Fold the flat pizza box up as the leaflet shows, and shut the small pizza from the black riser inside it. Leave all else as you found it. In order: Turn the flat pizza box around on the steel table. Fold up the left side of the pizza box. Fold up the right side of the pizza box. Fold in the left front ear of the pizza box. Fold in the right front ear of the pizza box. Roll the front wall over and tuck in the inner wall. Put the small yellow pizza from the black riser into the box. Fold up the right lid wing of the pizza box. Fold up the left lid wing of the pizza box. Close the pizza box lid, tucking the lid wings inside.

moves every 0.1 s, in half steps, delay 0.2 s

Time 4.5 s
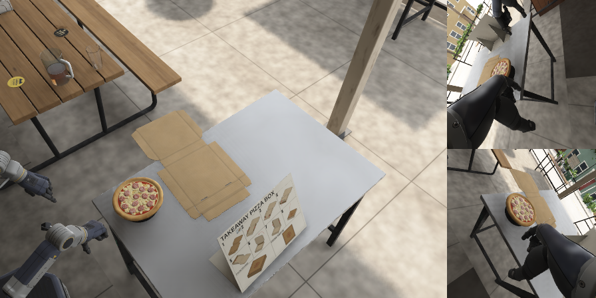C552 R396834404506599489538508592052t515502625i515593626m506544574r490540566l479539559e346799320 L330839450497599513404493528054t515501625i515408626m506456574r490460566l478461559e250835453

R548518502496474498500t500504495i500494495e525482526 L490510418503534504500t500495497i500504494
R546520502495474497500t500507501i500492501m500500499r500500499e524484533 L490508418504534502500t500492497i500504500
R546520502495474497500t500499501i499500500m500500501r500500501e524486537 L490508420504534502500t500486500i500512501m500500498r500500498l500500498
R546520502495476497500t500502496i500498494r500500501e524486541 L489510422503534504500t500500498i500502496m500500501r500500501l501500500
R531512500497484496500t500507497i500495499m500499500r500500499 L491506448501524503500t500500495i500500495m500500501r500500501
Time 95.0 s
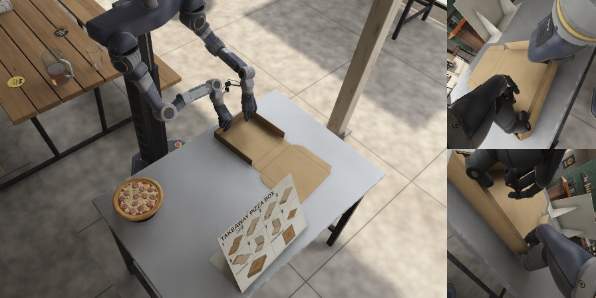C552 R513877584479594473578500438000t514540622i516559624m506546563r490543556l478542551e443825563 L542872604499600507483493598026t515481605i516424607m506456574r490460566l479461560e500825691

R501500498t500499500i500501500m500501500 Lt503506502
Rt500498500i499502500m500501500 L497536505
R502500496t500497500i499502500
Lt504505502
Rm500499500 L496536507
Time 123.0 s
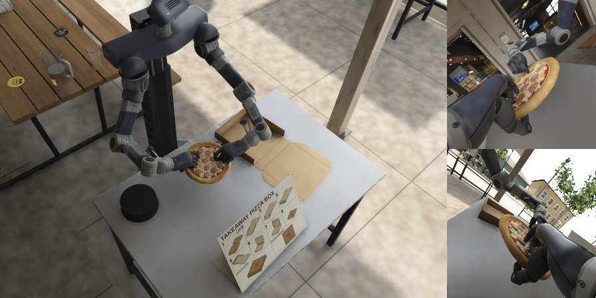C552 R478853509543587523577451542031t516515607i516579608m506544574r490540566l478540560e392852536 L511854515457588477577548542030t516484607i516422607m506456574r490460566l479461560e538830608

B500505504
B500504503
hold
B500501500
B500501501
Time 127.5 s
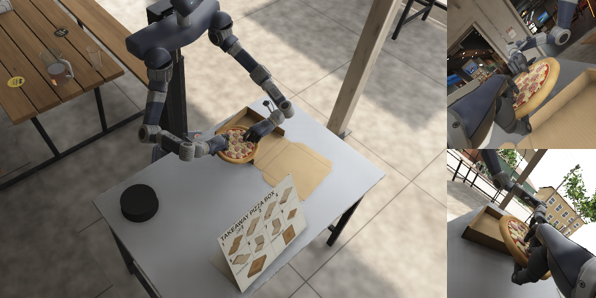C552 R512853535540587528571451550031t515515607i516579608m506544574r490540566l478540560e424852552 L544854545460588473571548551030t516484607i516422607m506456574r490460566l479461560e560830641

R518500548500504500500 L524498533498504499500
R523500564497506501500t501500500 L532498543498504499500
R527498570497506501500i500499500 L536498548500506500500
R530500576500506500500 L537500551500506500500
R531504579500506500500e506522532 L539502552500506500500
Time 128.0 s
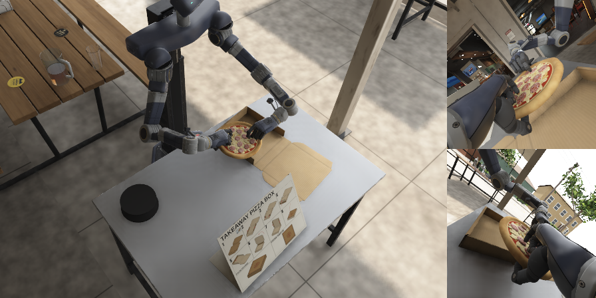C552 R516854545541588526573452548030t516516607i516579608m506544574r490540566l478540560e424856557 L550854551460587473573549548030t516484607i516422607m506456574r490460566l479461560e562831644

R533506580500506500500 L538506553500506500500
R532508577500506500500t499500499 L539508552501506498500t500501500
R530512576500506500500 L535514550501508498500e512490515
R529516574500506500500 L532514546e513490514
R528516564 L530516542502504501500e510494507
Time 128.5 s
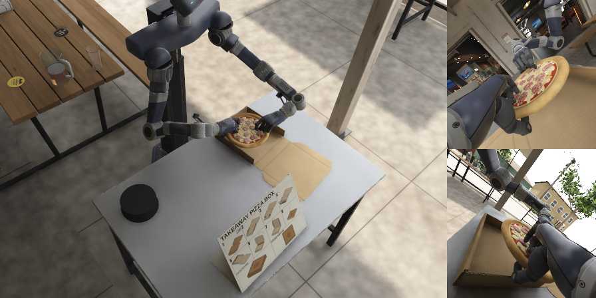C552 R525856565542588524576452544030t516516607i516578608m506544574r490540566l478540560e426862567 L561856565458587475575549544030t516484607i516422607m506456574r490460566l479461560e565832651

R523514552498504499500 L523516534502506501500e504494502
R511510531 L512508520e504494500
hold
L497498501
Lt499499499
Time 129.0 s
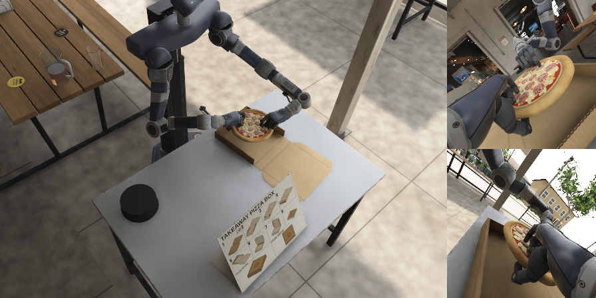C552 R531860578543588522577452541030t516516607i516578608m506544574r490540566l478540560e429867576 L567860573457587477577549541031t516485607i516422607m506456574r490460566l479461560e567831654

Rt500499500
hold
hold
hold
R497516501 L498516504
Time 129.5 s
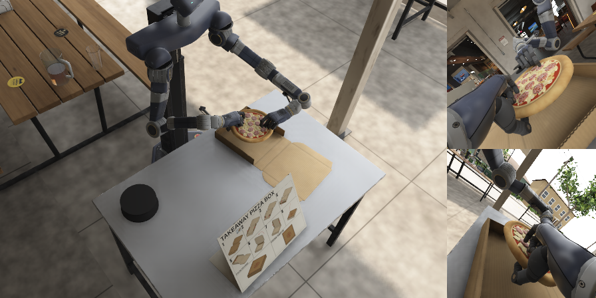C552 R531860578543588522577452541031t516515607i516578608m506544574r490540566l478540560e429867576 L567860573457587477577549541030t516484607i516422607m506456574r490460566l479461560e567831654

R496536503 L498536504
R498544504 L496544503
R499542502500500500500i500501501 L499542502t500501501i500499501
R497536501 L499534502
R497528501499500502500t500499501i499502501 L497526501499500497500t500503502i499498502
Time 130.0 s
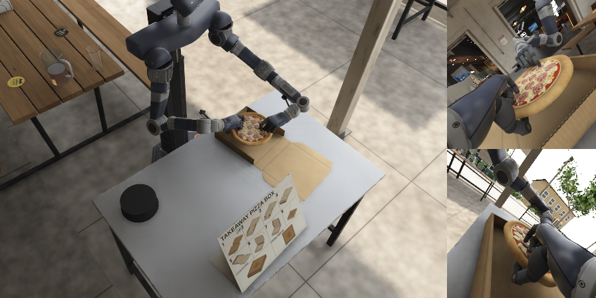C552 R531868578543587523577451541031t516515607i516578608m506544574r490540566l478540560e428869582 L567868573457587477577549541030t515484607i516422607m506456574r490460566l479461560e566833653

R499522502i499501501 L497522501
R499520502499500502500t499497503i499502503 L497520501501500498500t499503503i499498504
R496512503498500504500t499498503 L497510501502500496500t499502503
R495502502t499496505i500503505 L499500502503500495500t499503505i500497505
R495496502498500504500t499497505 L501496503503500495500t498502504
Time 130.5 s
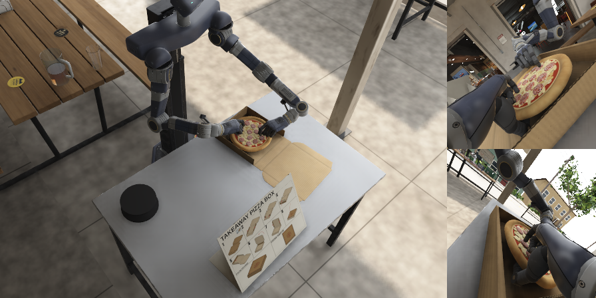C552 R531875578542588522578452541035t515512610i515581611m506544574r490540566l478540560e429870588 L567875573457588477577548541036t515488610i515419611m506456574r490460566l479461560e564834651

R495496502497500505500t498496505i500503505 L502494501503500495500t498504506i500497505
R494496503495500504500t498497505 L502494501503500495500t498502504
R492494503495500504500t498498505i500503505 L502494501503500495500t499502504i500497504
R493494501497500505500t499501503 L504494502503500495500t499499503i500498503
R493496501497500505500t500502502i500502503 L504494502503500495500t501500502i500498503
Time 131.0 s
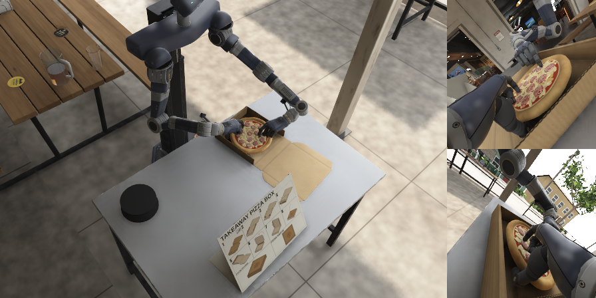C552 R530875578539590520579456542044t513505618i515585617m506544574r490540566l478540560e429870587 L568875573461590480579544542043t513494618i515415618m506456574r490460566l479461560e565833651

R493498501497500505500t501504501 L502496501503500495500t500497501
R492498503497500505500t502503501i500501502 L504496500503500495500t501496500i500499502
R492498503498500504500t502499501 L504496500t501495500
R492498503498500504500t501497501 L504496502502500496500
R487500503498500504500 L508498502503500495500
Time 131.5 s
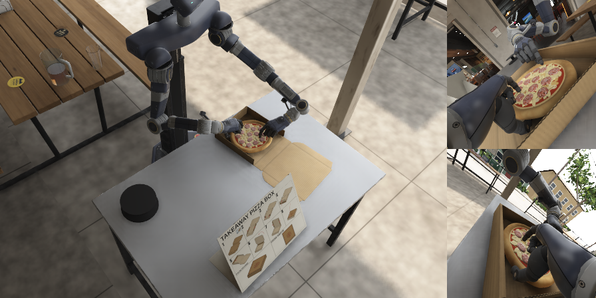C552 R529874578534592518581461543042t514509621i515588622m506544574r490540566l478540560e428869585 L570874573465592482581539543044t513493620i515412622m506456574r490460566l479461560e565832651

R483500502497500505500 L512500502501500494500
R482500500497500505500e493496496 L512502502504500493500t502502500
R484502501496500507500 L512502502504500493500t501504501
R495502502496500507500 L502500501504500493500t501504501
R507502504497500505500 L488500501
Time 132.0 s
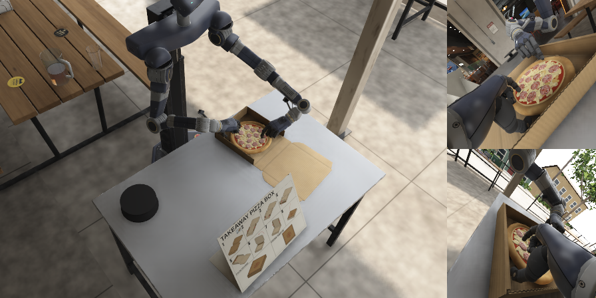C552 R525875578530594516583466544045t514506622i515588622m506544574r490540566l478540560e428869586 L573875573470594484583534544042t514491621i515412622m506456574r490460566l479461560e566829649

R512500502498500504500 L484500501502500496500t499501500
R512500502498500504500 L484500501502500496500
hold
L495498502
L496498503
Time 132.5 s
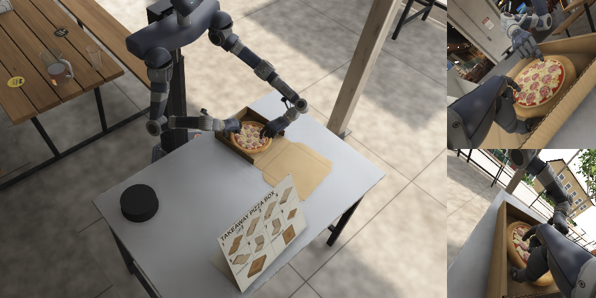C552 R527875579525596514585471545045t514506622i515588622m506544574r490540566l478540560e428868580 L571875572474595486584530545045t514494621i515412622m506456574r490460566l479461560e566830650

R499498502 Lt501500500
R499496502t500501499 L499496502501500498500t501499499i500501499
R497482501495500506500t501504501i501495500m500500499r500500499 L499482502504500493500
R495464502491500513500t500500499i500497496m500499500r499500500 L502462501507500486500t500497496i500504494e513480509
R494434499491500518500t501503493i500496492 L504432502509500482500t500495491i500505492e521466511
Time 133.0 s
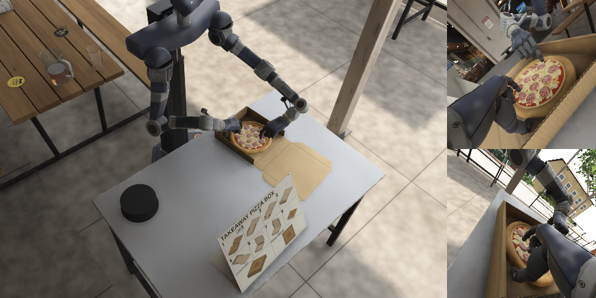C552 R527875579525596514585472545044t515506621i515588622m506544574r490540566l478540560e428868579 L571875573475596487585529545045t515494621i515412622m506456574r490460566l479461560e566830651

R497416492491500518500t500502493i500498492m500500501 L507416504508498480500t500495492e522460509
R520444461487500507500t500504491i500497492 L527446500500488482500t501495492i501504493
R544488428484502496500t500504492i500497493r501500500 L550488494492476485500t500497500i500503499m500500499r500500499
R556510410482502491500t500504499i500497500m500500499 L561508491487472486500t501490499i501510497m500500497r500500497l500500498
R558512406483502489500t500509499i501492499m500500497r500500497l501500498 L562510489485472485500t500498500i500501500m500500499r499500500l501500500
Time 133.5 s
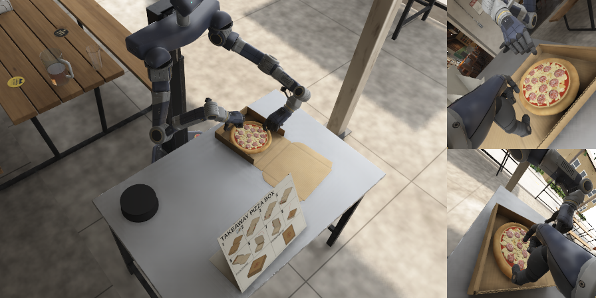C552 R529860572514599503587486547036t515511613i515581612m506544575r490540566l478540560e437857557 L576860572492599490585512551034t515487611i515420612m506456574r490460566l479461560e571824654

R555512407483504489500t500501500i501498499m500500499r500499500l501499500e519474472 L562510489486472484500t501494498i501505498m500500499r500500499l500500499
R554512409483504489500t500505498i501494496m500500498r500500498l500500499 L560510488488472485500t500503496i500497496m500500502r500500502l500500501
R553512406480504490500t500497499i499503500m500500502r500500501l500500501 L559510490486472484500t500501500i500500499m500500501r500500501
R556512405480502490500t501506496i501495497m500500499r500501499l500500499 L559510490486472484500t500495499i501505498m500500498r500499498l500500498
R555512407481502488500t501498497i500503499m500500502r500500501l500500501 L561510491485472485500t500501498i500499499m500500501r500500501l500500501e499510515
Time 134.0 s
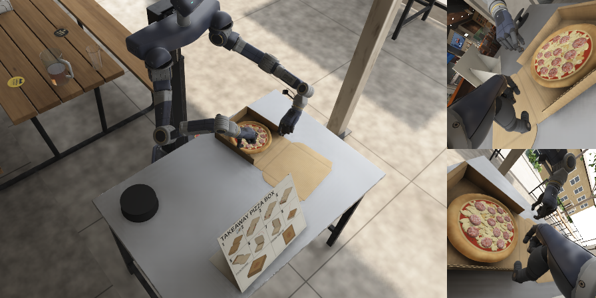C552 R545864546522597487588486546026t515518610i516574608m506544573r490540565l479539559e443849549 L594864568510597478570509571027t516482609i516424609m506457573r490460565l479461559e572826660

R553512406481504488500t500499497m500500501r500500501 L560512488485472485500t501501497m500500501r500500501l500500501e499508511
R553512406480504490500t500497499 L560512488486470484500
R555512407480502490500i500501500 L560510488488472485500t500501499i500499500
R555514407481502488500 L560510488486472484500
R550514413483504489500 L555510490488474485500
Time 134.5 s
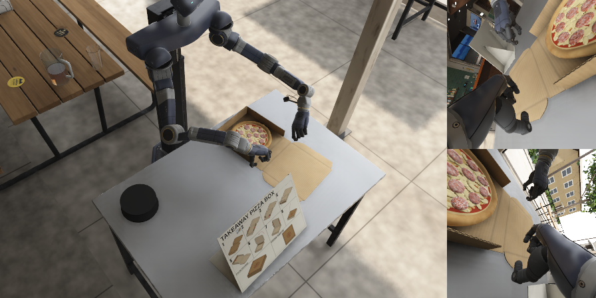C552 R561866519529591471588487546028t516517607i516577607m506543574r490540566l478539560e453842544 L613867565530591471550511586029t516483607i516423607m506457574r490460566l478461560e571830664

R529510445 L532506494492484489500
R507504481495500497500
hold
L496496503500500500500
hold
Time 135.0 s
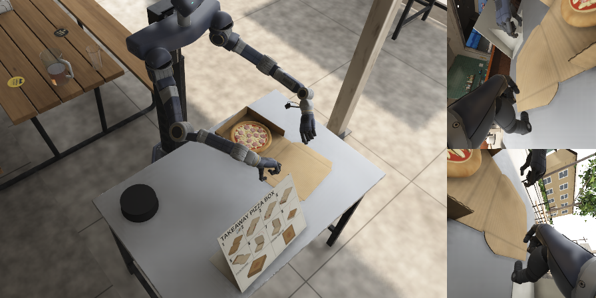C552 R570868504534586462587486547028t516517607i516577607m506544574r490540566l478539560e463835543 L623869562542586470537514592028t516483607i516423608m506456574r490460566l478461560e570832664

hold
hold
hold
R495498502
hold
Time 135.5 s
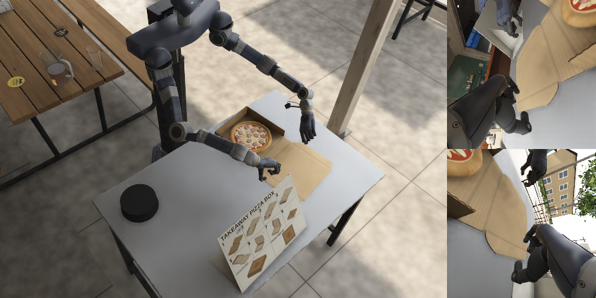C552 R570869504534586462587486547028t516517607i516577607m506544574r490540566l478539560e463836543 L623869562542586470537514592028t516483607i516423608m506456574r490460566l478461560e570832664

hold
hold
R503540506498500504500e509500505 L493538496503500499500
R508576511496500507500 L488576492506498497500
R506574510495500509500 L489574494509498496500
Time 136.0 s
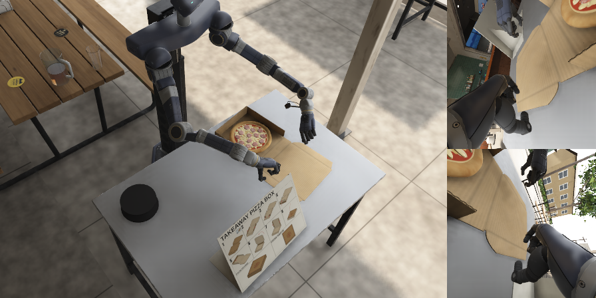C552 R570869504534586461587486547028t516517607i516577607m506544574r490540566l478539560e462836543 L623869562542586470537514592028t516483607i516423608m506456574r490460566l478461560e570832664

R502546505495500506500 L495546497508500497500
R498520504 L496520500505500498500
R495510504499500502500t501500500 L496506503t501500500
hold
hold
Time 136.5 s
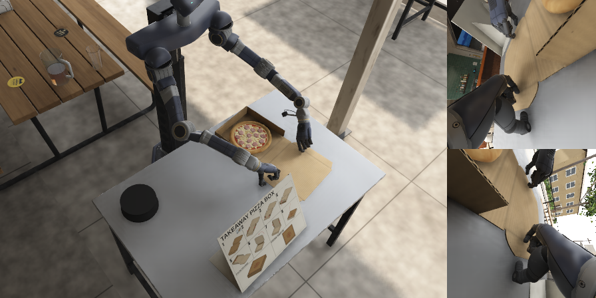C552 R571882505530586458588493547028t514517607i516577607m506544574r490540566l478539560e466837546 L621882561545586476537507593028t515482606i516423607m506456574r490460566l478461560e567835660

R506508514501500503500t503500500i500499501 L488506492
R515508523500500504500 L480506483503500499500t502501500i500501500
R517508524 L477506479
R514508521t503500500 L480506483i500499501
R514508521i499503501 L480506483e501494489
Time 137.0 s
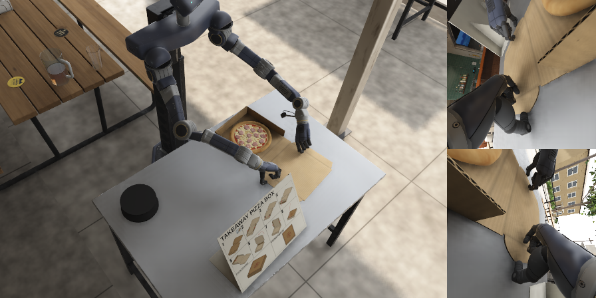C552 R573882507528586458588494547027t515517607i516574607m506544574r490540566l478539560e467836546 L620882559545586477537506593028t515484607i516425607m506456574r490460566l478461560e567835659

R514508521t504503499 L481504481501502503500t505496499e499494488
R512506520501500503500t505505498 L483502485502502501500t504497500i500500501e499496488
R511504517500500504500t504504499i500500501 L483502485503502499500t503494499i500503499m500500499r500500499l501500499
R511502517497498505500t503506499i501496499m500500499r500500499l501500499 L485500485504500500500t503491498i501506498m500500497r500500497l501500497
R510500516496498507500t502510498i501493498m500500497r500500497l501500497 L486500488507500499500t502487497i501508498
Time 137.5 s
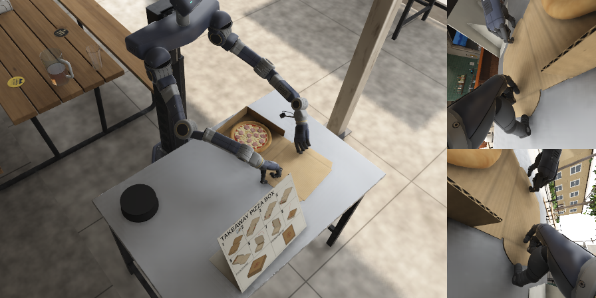C552 R574882508526586457589497546032t514513609i516576607m506544574r490540566l478539560e469836547 L619882558546586479537503593033t513488609i516424608m506456574r490460566l478461560e567833657

R510500516497500510500t501513497i501491498 L486496488508500497500t503487497i501505499m500500497r500500497
R508498515497500510500i501494499m500500497r500500497 L486494488508502497500t502489497i500501500m500500497r500500497l501500497
R508494515494500511500t501512497i500498501m500500497r500500497l500500498 L484492487511502497500t502491497i499498501m500500497
R510494516494500512500t501510497i499502501m500500497l501500498 L482490486513500496500t501492497i499496501m500500497r500500497
R510492519494500512500t501508497i499504501m500500497r500500497l501501498 L481490485514500494500t501494497m500500497r500499497l500499498
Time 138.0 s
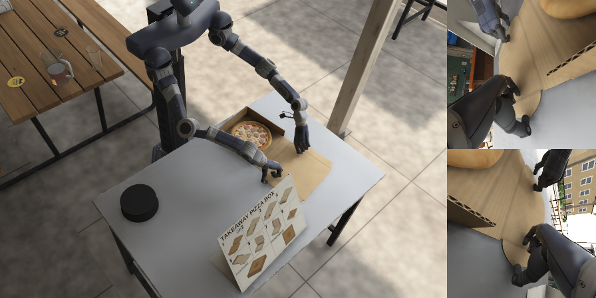C552 R574882508519586453588506547029t514511610i517568605m506544571r490540563l479539557e471833546 L619882558549586486537494593030t514488610i517431605m506456570r490460562l479461556e568831655

R510492519494500512500t501507497i499505502m500500497r500500497l500501498 L481490484514500494500i499496502r500499498l500499499
R511492522493498514500t501506497i499505502r500501498 L481490484513500496500m500500501r500499500l500499500
R511492522494498512500t501505497i499505502m500500499r499501500 L479490484513500496500l500500501
R511492522494500511500i499505502m500500502r499501502l500500501 L479490484511500497500r499500501
R509492518493500510500t501504496i499505501m500500503r500500503l500499502 L484492487509500496500l500500501
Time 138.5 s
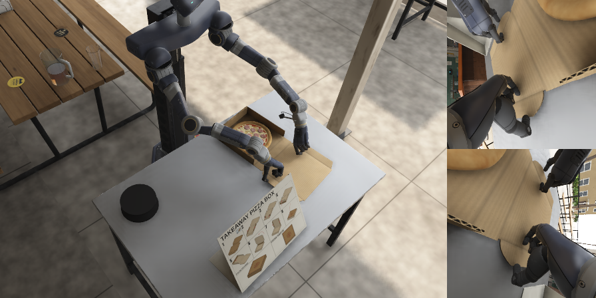C552 R574881508508585447586521546030t515511612i517569605m506544567r490541559l479540554e476828547 L618881558553585498536480591031t514489611i517429606m506456567r490459560l479460554e568826651

R500492504495502506500i499505501m500500506r500499505l500499505 L497492501507500495500t501499499i500497500m500500506r500501503l500501503
R498492504498502504500m500500506r500499505l500500503 L496490500505500498500t501500499
R498492504r500500504l500500503 L494490499
R500490504501500498500 L492492498497500501500r500500502l500500502
R501490507504500493500 L494492499492500503500r500500502
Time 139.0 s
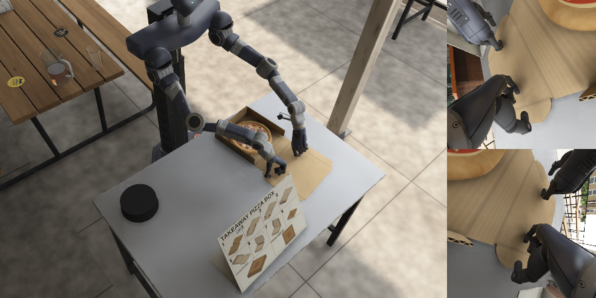C552 R576879511503583445585527545028t516517607i516577608m506543573r490540565l478540558e480825548 L616879555555583503536473589027t516482607i516424608m506457573r490460563l478461557e568823646

R501490507506500489500i500499500 L496490500487500504500r500500502
R498490504507500486500l501499501 L497490501486500506500r500500502l501500501
R495488497508500484500 L500488504484500505500
R483484485508500484500 L511482517483500507500
R473478475509500482500 L523478530483500507500
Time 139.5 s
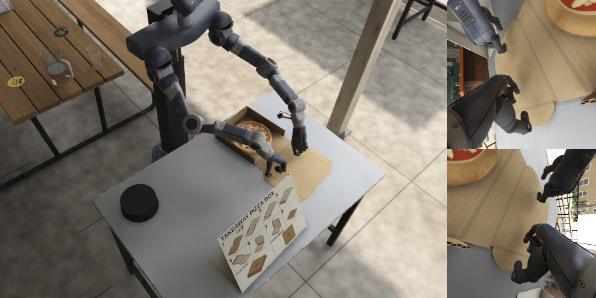C552 R577877512510585449587517546028t516517607i516576608m506544574r490540566l479539559e478827547 L615877554552585495537483591027t516483607i516424608m506456574r490460566l479461559e568825649

R473470475509500482500e463510481 L523470530483500507500
R481466481508500484500 L513466523484500505500e509502530
R488476492 L505478512489500503500
R494492499 L502492505
hold
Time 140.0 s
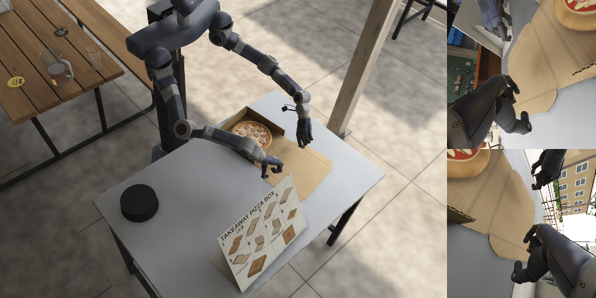C552 R573870507523586455588500547028t516517607i516576608m506544574r490540566l479539560e468831543 L620870560547586482537499593027t516483607i516424608m506456574r490460566l479461559e571828659

hold
R498500499503498495500 L457492500503504504500
R496498495505498491500 L417486500503508506500t500499500
R494498495505500491500 L403486500503508506500t500497499i500503499r500500499
R497498494506500489500 L405486500505508507500t500498500i500502500r499500500
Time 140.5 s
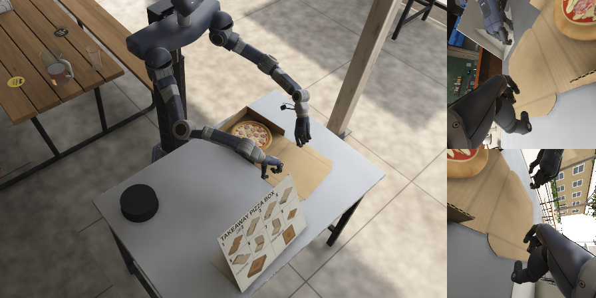C552 R573870506526587457588498547028t516517607i516576608m506544574r490540566l479539560e467831543 L614869559544588481539500592027t516483607i516424608m506456574r490460566l479461559e571829661

R497500494506500489500 L405486500504508509500t500498500i500503500
R497502494505500491500 L408486500504508509500t501495499i501505499m500500497r500500498l500500498e500504504
R497500494505500491500 L406486499504508509500t500499500i500501500m499500500r501500500l500500501
R497498494506500489500 L405486500505510507500t500496499i500504499m500500498r500499498l500500499
R497498494506500489500 L405486500503510506500t500503501i500500501m500500502r500500501l500500501
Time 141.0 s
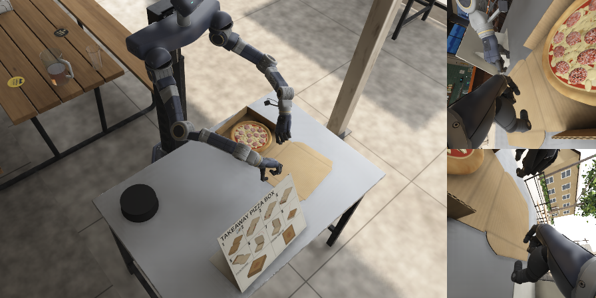C552 R572871504533586461587488547028t516517607i516576608m506544574r490540566l479539560e465834543 L588866559537591481546500589021t517478606i517429607m506456573r490460565l479461558e570832665

R496500495505500491500 L406486499503508508500t500499500i500504500m501500500r500500499l500500499
R496504498505500491500 L403494495504510509500i500499501m500500502r500500502l500500501e496498482
R497508501504500493500 L400500493506512510500t500498500i500500501r500500501
R499508502503500495500 L401502491507512508500
R499508502503498495500 L401504491507512508500t501498500i500501500
